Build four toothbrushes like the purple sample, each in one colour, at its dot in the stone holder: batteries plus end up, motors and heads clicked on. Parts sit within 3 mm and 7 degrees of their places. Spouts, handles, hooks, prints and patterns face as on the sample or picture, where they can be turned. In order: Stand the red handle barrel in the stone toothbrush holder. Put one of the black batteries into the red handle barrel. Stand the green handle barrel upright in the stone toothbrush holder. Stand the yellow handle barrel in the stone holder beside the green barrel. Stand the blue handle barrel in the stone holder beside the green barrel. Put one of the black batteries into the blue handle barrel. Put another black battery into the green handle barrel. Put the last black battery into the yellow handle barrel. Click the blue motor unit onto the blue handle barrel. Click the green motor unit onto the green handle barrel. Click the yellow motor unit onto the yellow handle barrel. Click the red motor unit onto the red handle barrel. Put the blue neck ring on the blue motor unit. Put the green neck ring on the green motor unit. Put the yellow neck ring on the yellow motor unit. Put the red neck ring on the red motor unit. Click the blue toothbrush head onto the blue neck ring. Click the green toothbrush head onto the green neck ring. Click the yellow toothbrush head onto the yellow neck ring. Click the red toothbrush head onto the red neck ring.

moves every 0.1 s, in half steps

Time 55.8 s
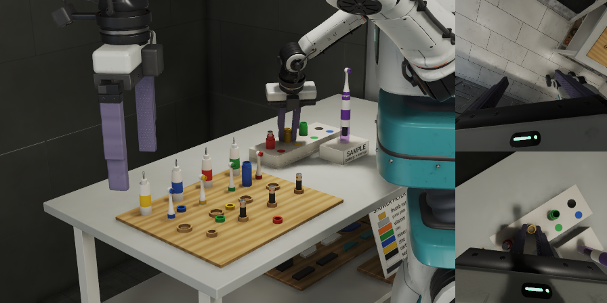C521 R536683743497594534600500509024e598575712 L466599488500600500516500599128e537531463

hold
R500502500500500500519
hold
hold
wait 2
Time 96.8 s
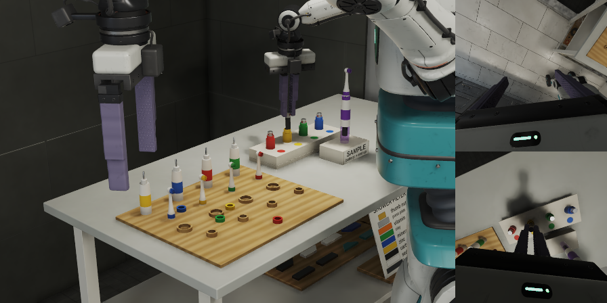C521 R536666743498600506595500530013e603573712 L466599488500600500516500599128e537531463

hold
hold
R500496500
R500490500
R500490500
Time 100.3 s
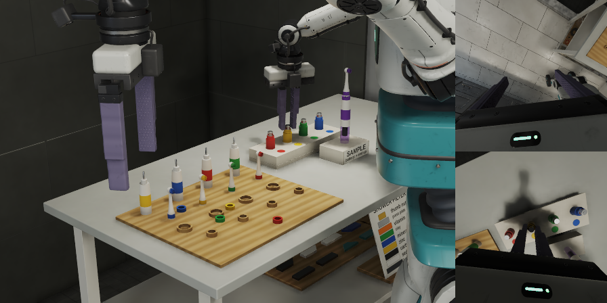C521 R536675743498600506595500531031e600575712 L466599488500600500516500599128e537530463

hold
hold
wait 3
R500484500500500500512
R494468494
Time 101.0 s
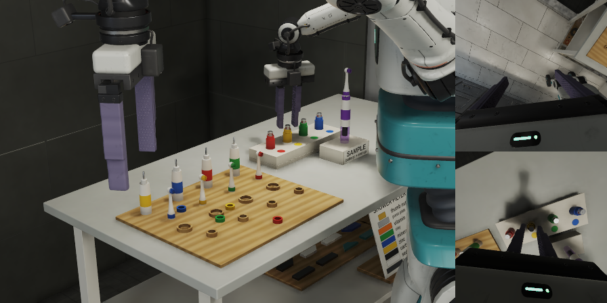C521 R536673743498600507595500531032e600575712 L466599488500600500516500599128e537530463

R478454475
R457450453502500500500
R442460436
R432474426502500500500
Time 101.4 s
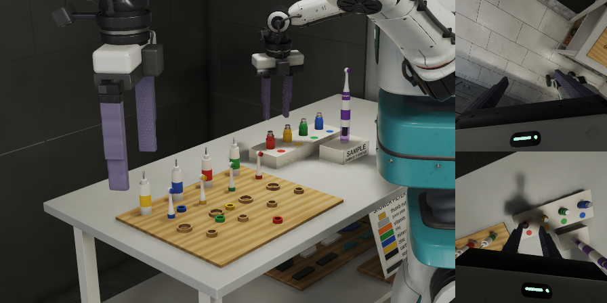C521 R525663732498600508595500531044e599574712 L466599488500600500516500599128e537530463

R429486423502502500500
R429490421504502502500
R431492422
R431492422502500500500e431508490
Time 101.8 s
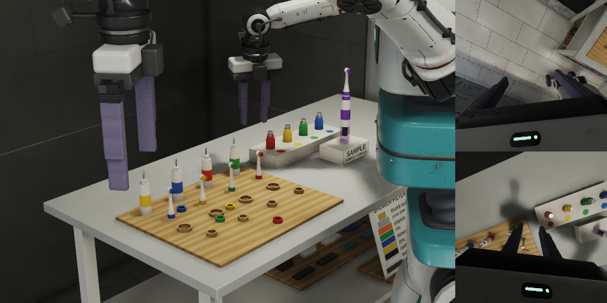C521 R510661715497599510595500530044e587577712 L466599488500600500516500599128e537530463

R429494423502500500500e425508485
R429492423504500502500e425510481
R431492424e427510477
R431492422502500502500e424508471
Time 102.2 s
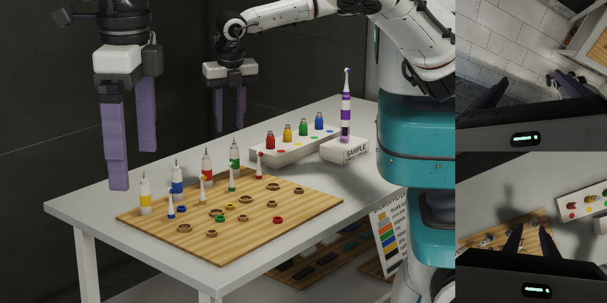C521 R494659698496599513596500530044e571579708 L466599488500600500516500599128e537530463

R431492422504500502500
R431492422
R429492423502500500500
R429494423502500502500
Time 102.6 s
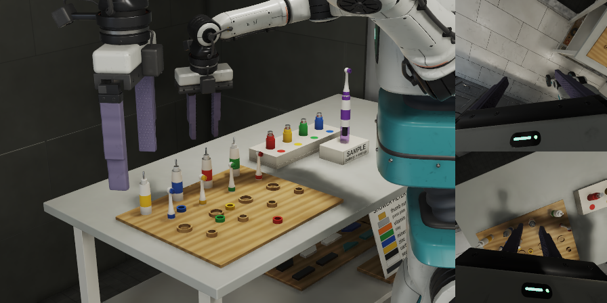C521 R479658680496599515596499529044e553581698 L466599488500600500516500599128e537530463

R431496424502500502500
R436500430502500502500
R449510445502500502500
R466520462
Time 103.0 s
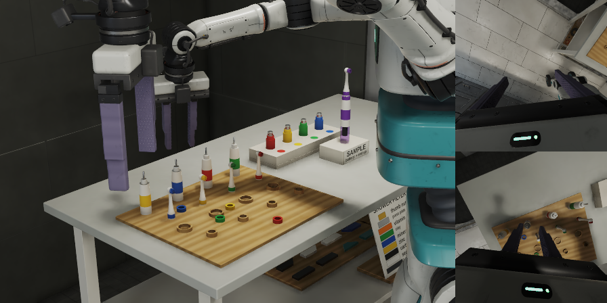C521 R466659667495599516596500529044e539582686 L466599488500600500516500599128e537530463

R485526481
R496526496
R500516502
hold
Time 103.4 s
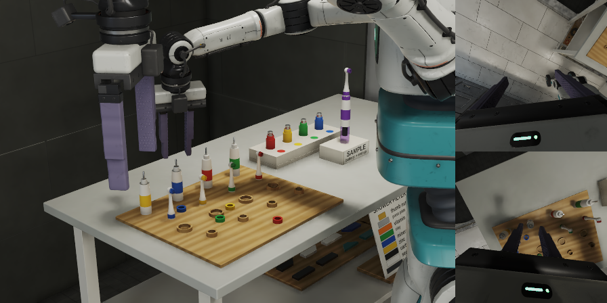C521 R465663665495599516596500529044e537585683 L466599488500600500516500599128e537530463

hold
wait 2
R500514502
R498534502
R498558502
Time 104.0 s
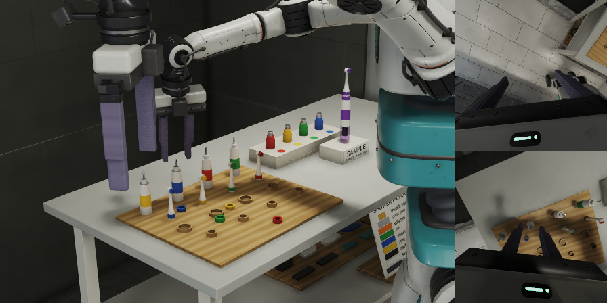C521 R465666666495599516596500529044e537586682 L466599488500600500516500599128e537530463

R498572500
R500574500502500500500
R500566500
R500548502500500500500
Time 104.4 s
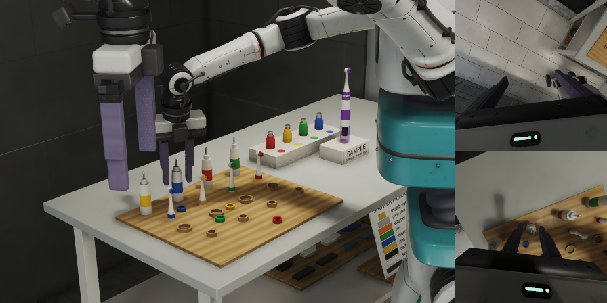C521 R465682666495598517596500529044e536593678 L466599488500600500516500599128e537530463

R500528500
R500512500
hold
hold
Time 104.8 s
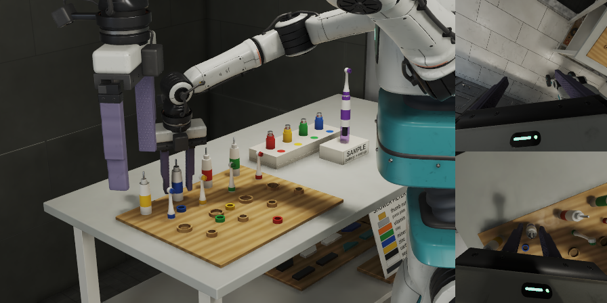C521 R465686666495598517596500529044e536595676 L466599488500600500516500599128e537530463

R500500500500500500460
R500500500500500500460
R500500500500500500460
hold
R500500500500500500465
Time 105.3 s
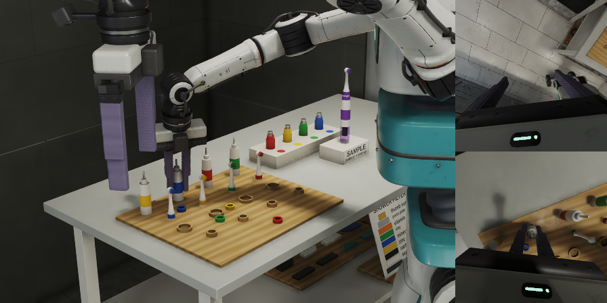C521 R465686666495598517596500529025e536595676 L466599488500600500516500599128e537530463

hold
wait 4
R500482500
R500462500
R504434506500502500500
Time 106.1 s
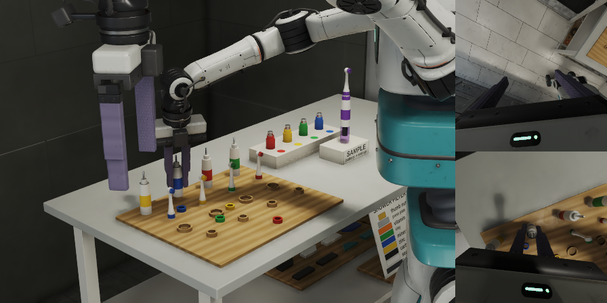C521 R465682666495598517596500529025e536593678 L466599488500600500516500599128e537530463

R507414516500504500500
R517414541500506500500
R530428564500508498500
R539452583500508498500
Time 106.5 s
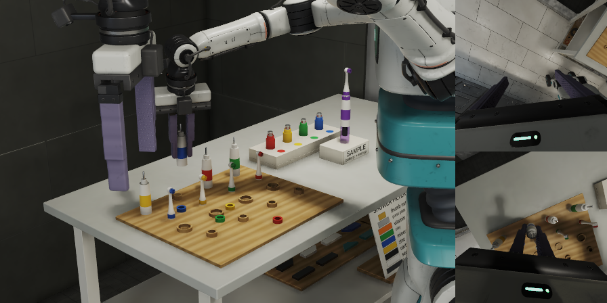C521 R469664674496598517597500525025e541585688 L466599488500600500516500599128e537530463

R544474593500508500500
R546490597500510500500
R546494597500510498500
R546496597500510498500
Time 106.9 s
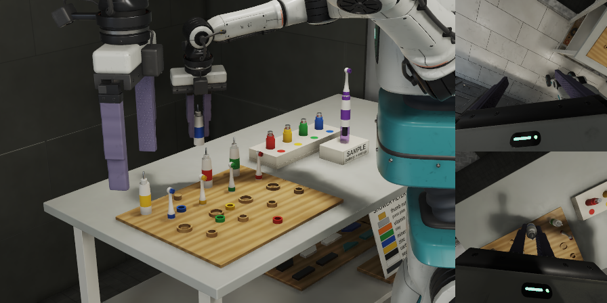C521 R479660695497598517598500518025e553582698 L466599488500600500516500599128e537530463

R546496597500510500500
R550496597500510500500
R554496594502510500500
R559496590502510500500
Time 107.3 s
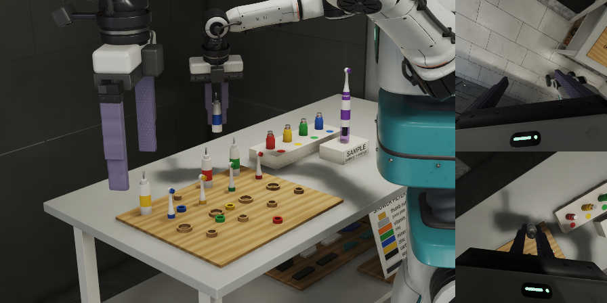C521 R490660716498598518599500511025e565581705 L466599488500600500516500599128e537530463

R565496586500510500500
R571496583500510500500
R575496577500510500500
R580496569500510498500
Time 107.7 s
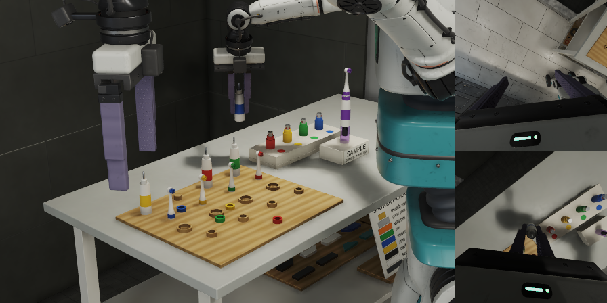C521 R505659734499598518600500503025e578579710 L466599488500600500516500599128e537530463

R584496565500510498500
R590496562500510500500
R593496558500510500500
R593496554500510500500
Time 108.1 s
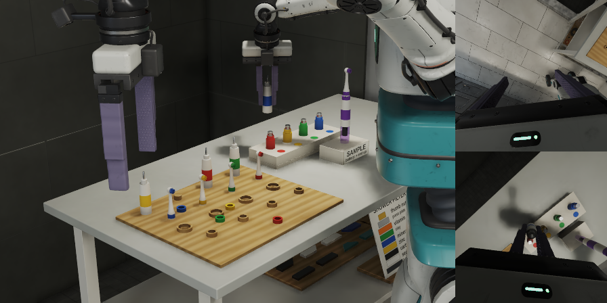C521 R525658748501598517600500496025e593575712 L466599488500600500516500599128e537530463

R595496552500510498500
R595496552500508498500
R593498552500508500500
R591502550500508500500
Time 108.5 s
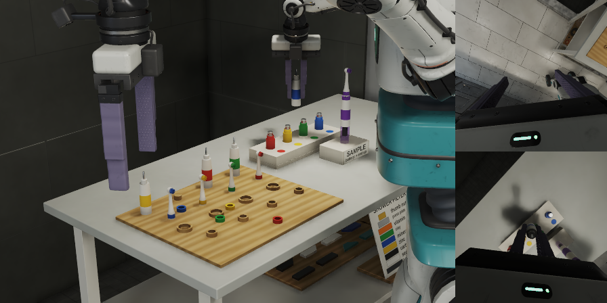C521 R545657760502598517599500489025e607571712 L466599488500600500516500599128e537530463

R585506547500506500500
R564516536502504500500
R541524523502504498500
R519528511500502498500
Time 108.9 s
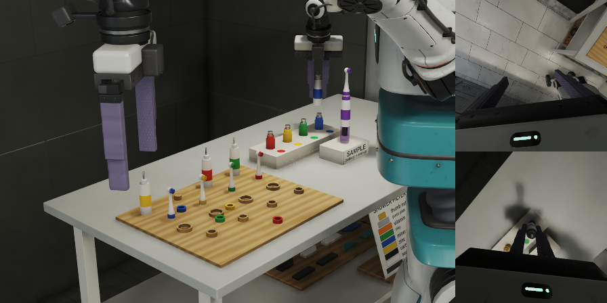C521 R560661767503598518599499485025e612569711 L466599488500600500516500599128e537530463

R504526504
R500516500
hold
hold
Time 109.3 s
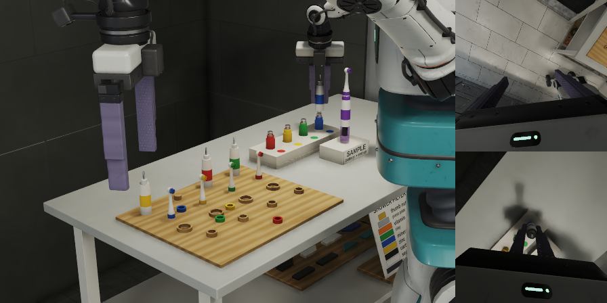C521 R560664768504598517599499485025e611570711 L466599488500600500516500599128e537530463

hold
hold
R498506500
R496514498
R498524498
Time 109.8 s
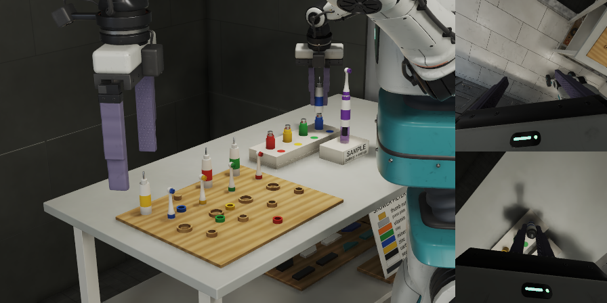C521 R560666768503598517599499485025e610570711 L466599488500600500516500599128e537530463

R500530500
R500528500
R500520500
R500510500
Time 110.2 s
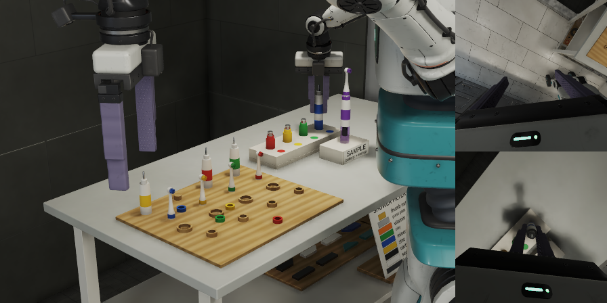C521 R560672768504598517599499485025e608572712 L466599488500600500516500599128e537530463

hold
hold
R500508500
R500514500
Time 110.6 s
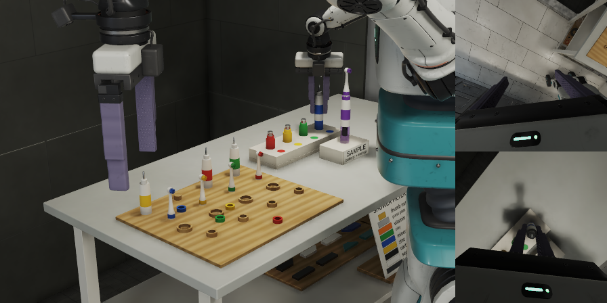C521 R560672768503598518599499485025e608572712 L466599488500600500516500599128e537530463

R500520500
R500528500
R498534498
R498538500
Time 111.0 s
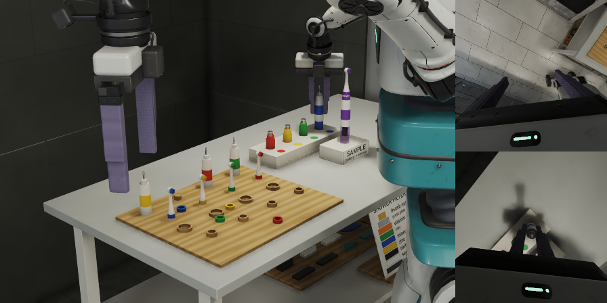C521 R560672768504598518599499485025e607572712 L466599487500600500516500599128e537530463

hold
hold
hold
R498528500
R498518500
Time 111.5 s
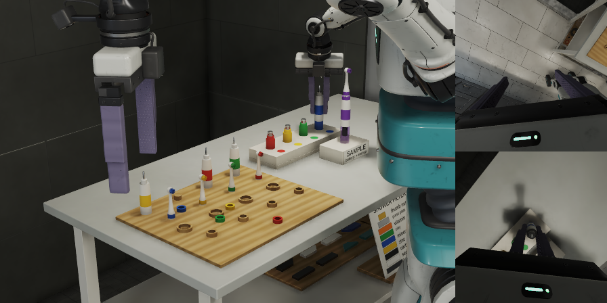C521 R560672768504598518599499485025e607572712 L466599488500600500516500599128e537530463

R498510500
R498502500500500502520
R498500500
hold
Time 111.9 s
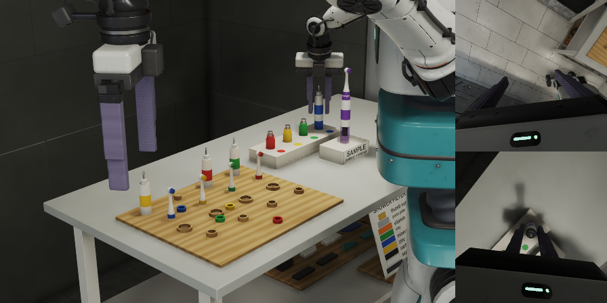C521 R560672768503598518599500485044e608572712 L466599488500600500516500599128e537530463

hold
hold
R502500500
hold
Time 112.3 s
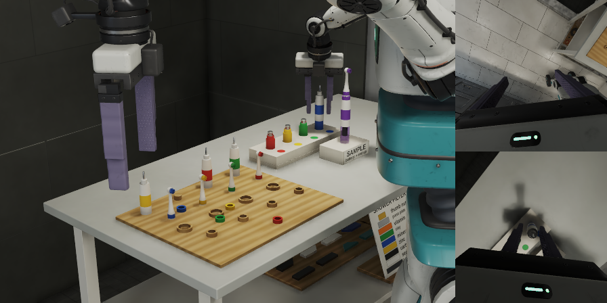C521 R560672768503598518599500485045e608572712 L466599488500600500516500599128e537530463

hold
hold
R498486494
R497468486500498500500
R490444471498496500500
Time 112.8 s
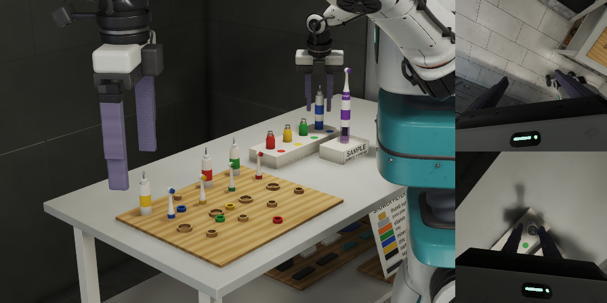C521 R560669766503598518599500485045e610570711 L466599488500600500516500599128e537530463

R483426455496494500500
R469424444496492500500
R458436435496492500500
R442458428496492500500
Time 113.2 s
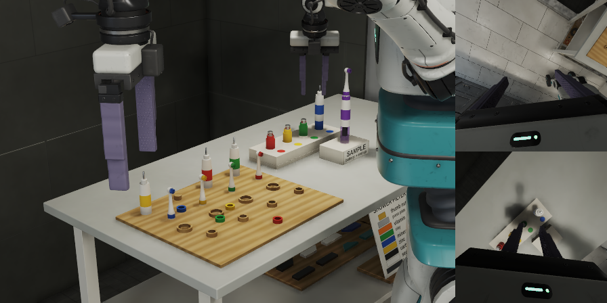C521 R553653755502599516600500491045e616567710 L466599488500600500516500599128e537530463

R432476426496492500500
R427494423496490500500
R424506425496490500500
R422510427494490500500
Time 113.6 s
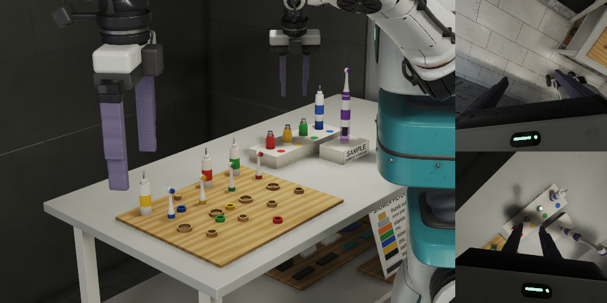C521 R538651738501599514600500498045e609570711 L466599488500600500516500599128e537530463

R422512427494490500500
R422512427496490502500
R422512427496490502500
R422512427496492500500e426520497
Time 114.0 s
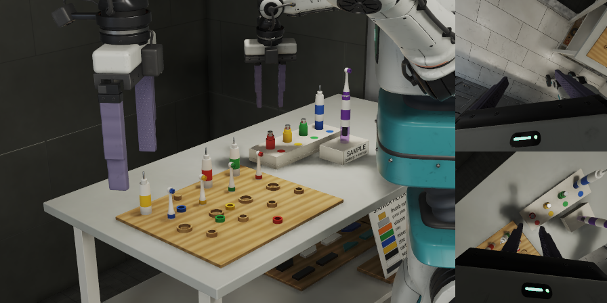C521 R521653722500599510600500505045e595576712 L466599488500600500516500599128e537530463

R422512427496492500500e424522491
R422514431498492502500e427524487
R432522434498492502500e431520486
R445524448498494502500e443520484
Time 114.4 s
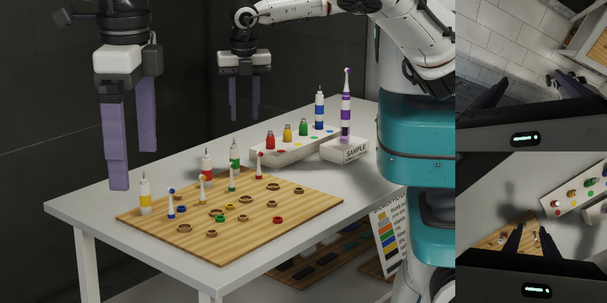C521 R504657707499600508599500511045e579580710 L466599488500600500516500599128e537531463

R462528466e463516488
R481530483e482510493
R494524496e492512496
R502514500e498508498
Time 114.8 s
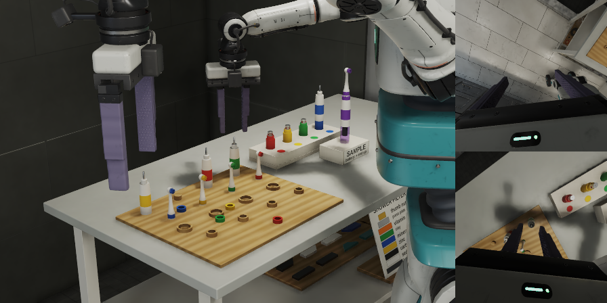C521 R499662702499600507599500512045e573583708 L466599488500600500516500599128e537530463

R500506500
hold
hold
hold
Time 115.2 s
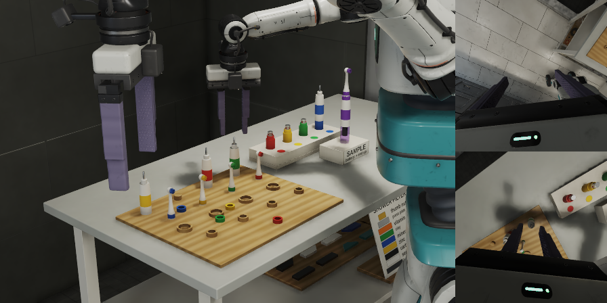C521 R499663702499600507599500512045e573584708 L466599488500600500516500599128e537530463

R500514500
R502534500
R502558498498498498500
R500574500
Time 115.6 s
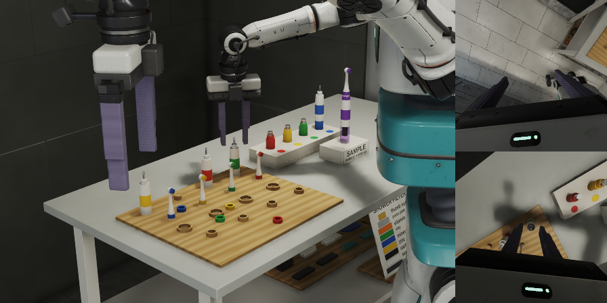C521 R499672702500600506599500513045e572586707 L466599488500600500516500599128e537530463

R500576500
R500566498
R500546500
R500528500
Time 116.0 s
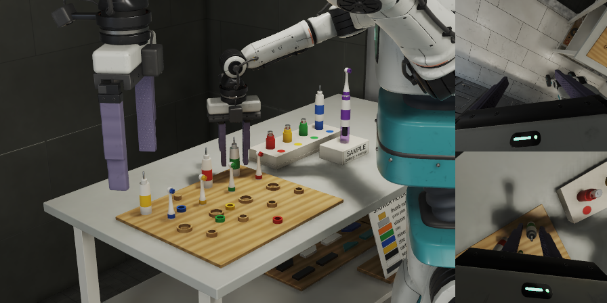C521 R499685702500600506599500513045e570592705 L466599488500600500516500599128e537530463

R500514500
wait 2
R500498500500500500460
R500498500500500500460
R500500500500500500460
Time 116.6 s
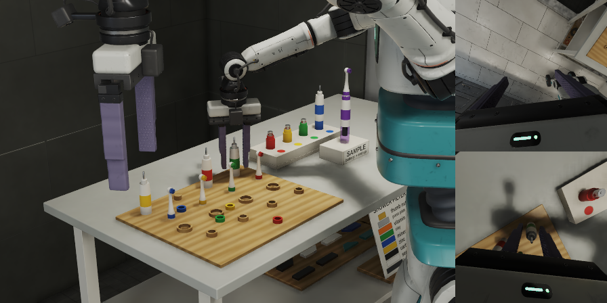C521 R499686702499600507599500513044e570592704 L466599488500600500516500599128e537530463

R500500500
R500500500500500500466
hold
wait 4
R500484500
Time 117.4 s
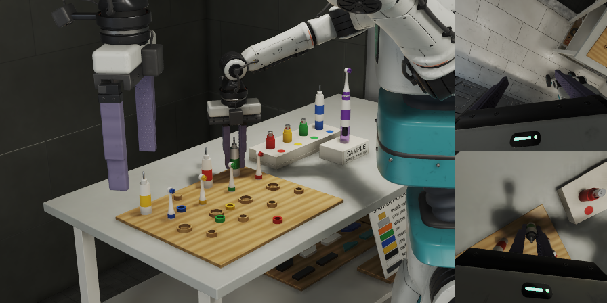C521 R499686702500600507599500513025e570592704 L466599488500600500516500599128e537530463

R502464502
R507438508
R517420519
R536426540
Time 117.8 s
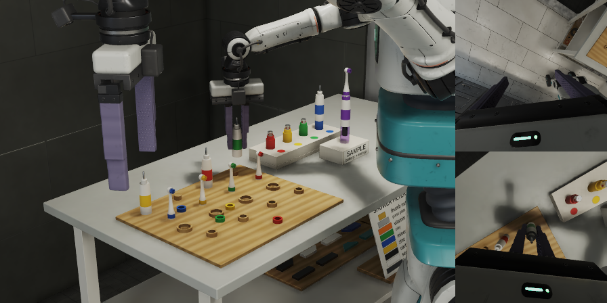C521 R502671705499600507599500514025e574587707 L466599488500600500516500599128e537530463

R552442559498498500500
R566462570
R568474574500498500500
R569482576500498498500
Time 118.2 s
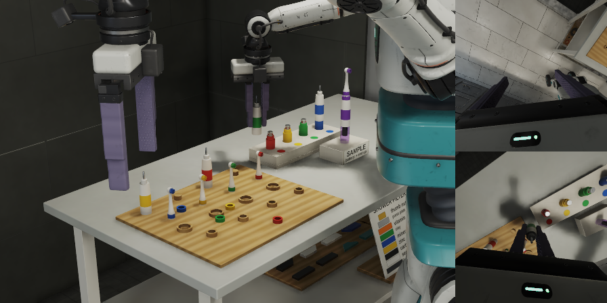C521 R516664720499600506599500515025e588580711 L466599488500600500516500599128e537530463

R569486576500498498500
R569486576
R571486577500498500500
R571488579
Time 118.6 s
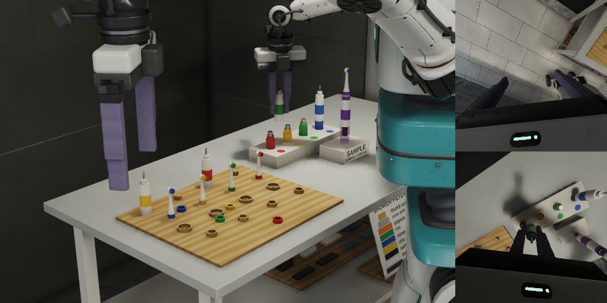C521 R532661737499600506599500516025e600574712 L466599488500600500516500599128e537530463

R569488576502498498500
R566492572502498498500
R560498568
R545510551
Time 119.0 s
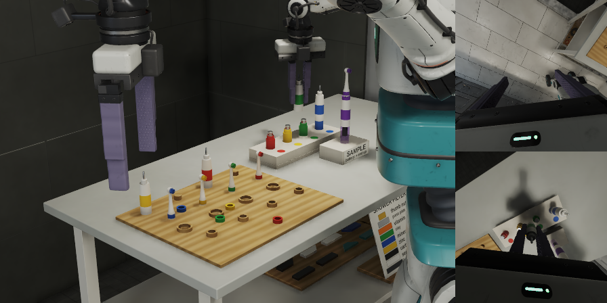C521 R545659753499600506598500517025e607570712 L466599488500600500516500599128e537530463

R528522530500498500500
R513526515
R504524504
R500516500
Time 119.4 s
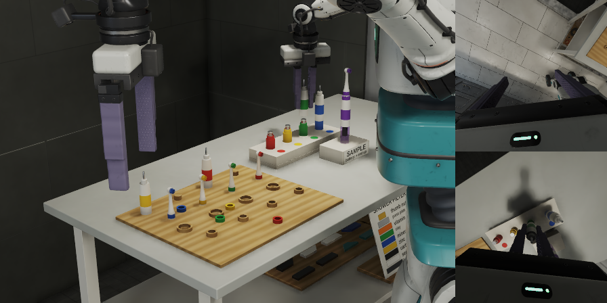C521 R548665755499600506598500518025e607571712 L466599488500600500516500599128e537530463

hold
R500500498
hold
hold
hold
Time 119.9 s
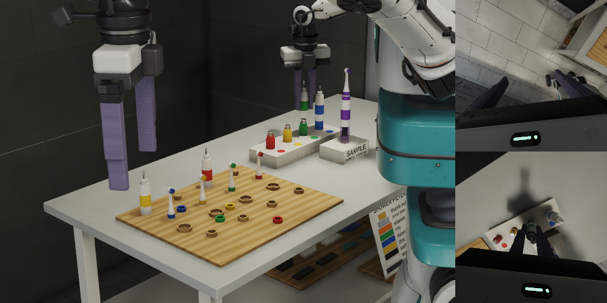C521 R548665755499600506598500518025e607571712 L466599488500600500516500599128e537530463

R500508500
R500516500
R500524498
R500526500
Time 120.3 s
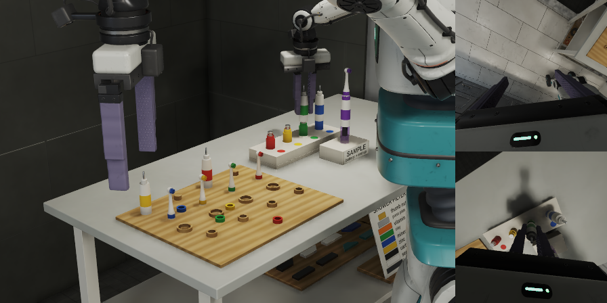C521 R548669755499600506598500518025e606572712 L466599488500600500516500599128e537530463

R500524500
R500518500
hold
hold
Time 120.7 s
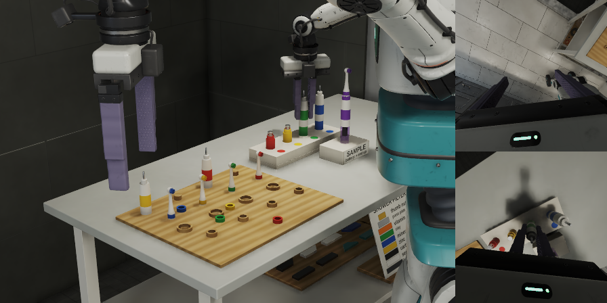C521 R548672755499600506598500518025e604573712 L466599488500600500516500599128e537530463

R500508500
R500514500
R500522500
R502528500
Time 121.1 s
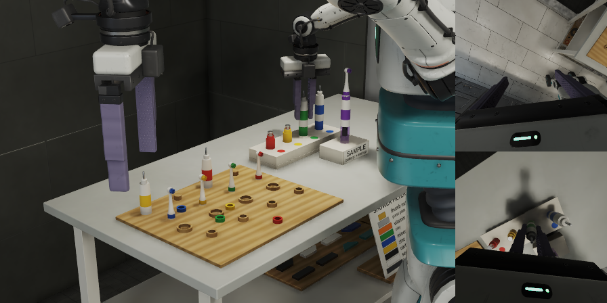C521 R548672755499600507598500518025e604573712 L466599488500600500516500599128e537530463

R502534500
R502540498
R502540498
hold
